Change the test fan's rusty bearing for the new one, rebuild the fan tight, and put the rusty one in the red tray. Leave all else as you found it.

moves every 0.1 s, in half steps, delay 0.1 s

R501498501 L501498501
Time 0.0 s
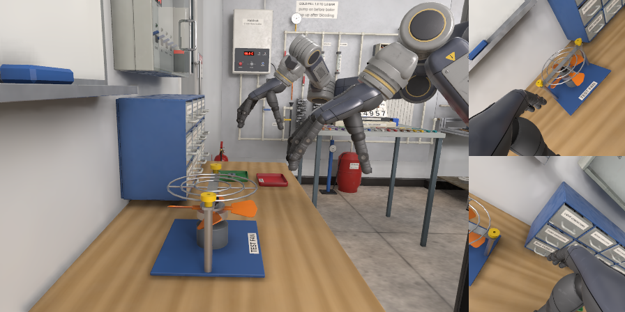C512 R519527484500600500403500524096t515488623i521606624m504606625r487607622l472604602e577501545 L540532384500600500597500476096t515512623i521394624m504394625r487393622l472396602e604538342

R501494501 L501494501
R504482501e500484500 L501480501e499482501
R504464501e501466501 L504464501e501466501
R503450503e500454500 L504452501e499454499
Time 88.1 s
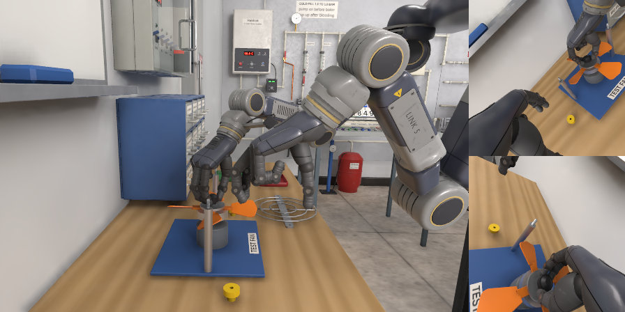C512 R489562422500600501442501419020t515530623i524566625m506565624r490542557l478542551e559526493 L516542369500600500596500473084t515503625i524404626m506404625r490460566l479461559e585546385

R504498504500396500500
R503498503500404500500t500515495i499490497m500492497
R503496503497442500500t501504499i500497499m500497499
R503496503497494500500t501499500i500501500m500501500r500499501
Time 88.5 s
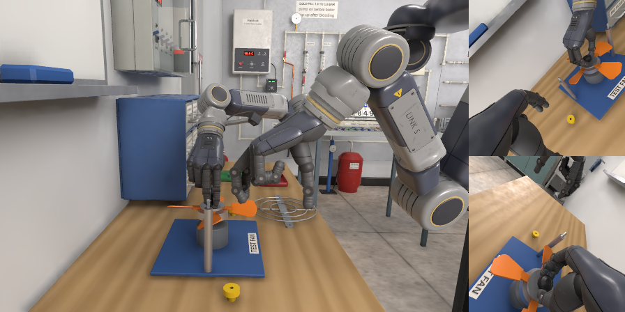C512 R489561422500600501507501400020t514530623i524565625m506565624r490542556l478542551e549516486 L516542368500600500596500473084t515503625i524404626m506404625r490460566l479461559e585546385

R504498501500552500500t501498500i500503500m500502500
R506500500500592500500t501497500i500504500m500503500e561576519
R506498500500606500500m500502500e568582501
R500498500500606500500t500498500i500501500
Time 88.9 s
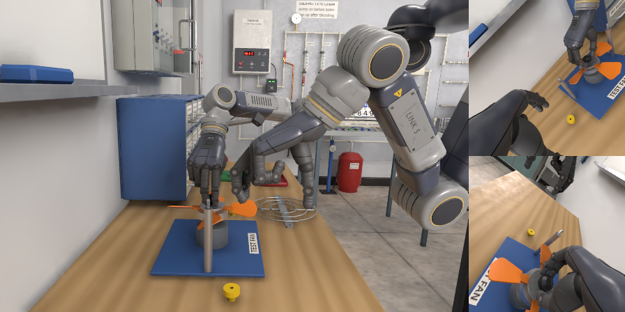C512 R489562423500600500464500407027t515527623i524569625m506570625r490541557l478542551e560529489 L516542369500600500596500473084t515503625i524404626m506404625r490460566l479461559e585546385

R499498499500604500500
R500498497500604500500
R500500497501606501500t500498500r500500502l500500503
R501500499501610501500t500497501i500501500r500499506l500499503
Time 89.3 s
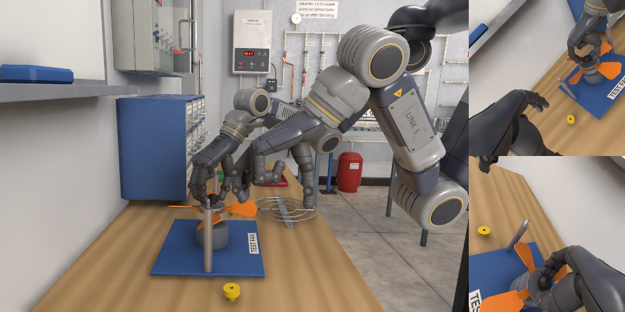C512 R489561422500600500409500459029t515526623i524569625m506570625r490541557l478542551e566535484 L516542369500600500596500473084t515503625i524404626m506404625r490460566l479461559e585546385

R500500500500614500500m500501500l501498506
R499500499501616499500e464470422
R499498499503618500500r500500502l500500503
R499498501503620500500r500500502l500500502
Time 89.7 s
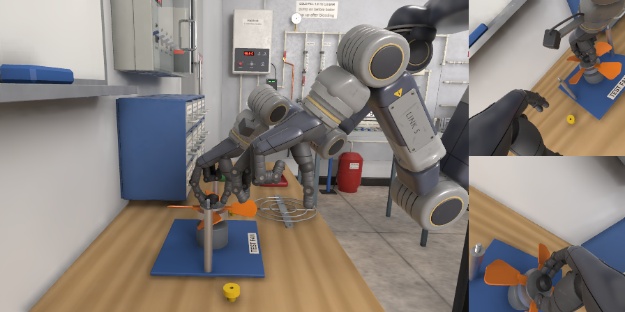C512 R488561422500600499409500541033t515523624i524570625m506571625r490540563l479540557e560531468 L516542369500600500596500473084t515503625i524404626m506404625r490460566l479461559e585546385

R501498501501614499500t500505500i500496500m500496500r500500503l500499502
R503496500501596499500
R503498500500582500500t501500500m500496500
R504498501500564500500t501498500i500496500m500496500
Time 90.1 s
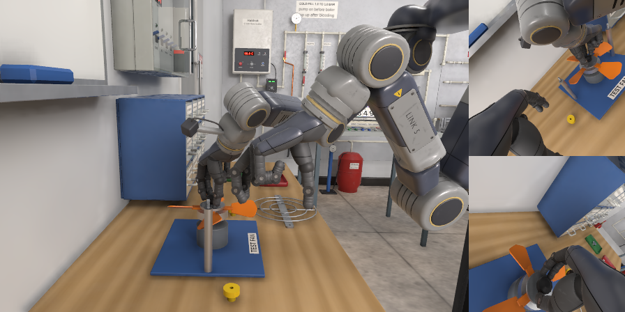C512 R488561422500600500465500594027t514526624i524567625m506567625r490540566l479539560e554517448 L516542368500600500596500473084t515503625i524404626m506404625r490460566l479461559e585546385

R504498501500532500500t501503499i499500500m500499500
Rt501513497i499497499m500497498r500500498l500501498
R503498503500500500500t502523494i499493498m500492497r500500497l501500497
Rt502523493i499490497m500491496r500500497l501500497
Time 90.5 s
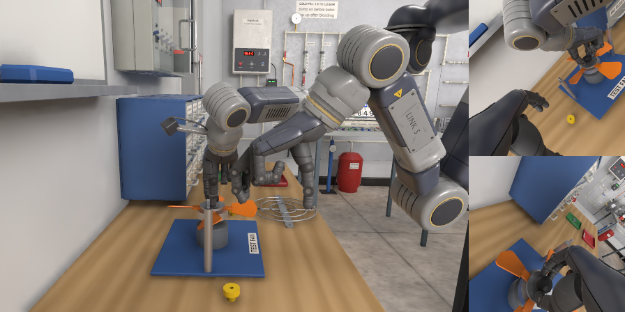C512 R488561422500600500486500599023t515528624i523565625m506565624r490540565l479539559e553512444 L516542368500600500596500473084t515503625i524404626m506404625r490460566l479461559e585546385

Rt502523492i499490497m500490496r500500497l501501497
R500498506500486500500t502525491i498488496m499489496r500500497l501500497
R499498504500456500500t502526491i498487496m499488496r500500497l500500498
R502498504500432500500r500500497l500500498e515562566
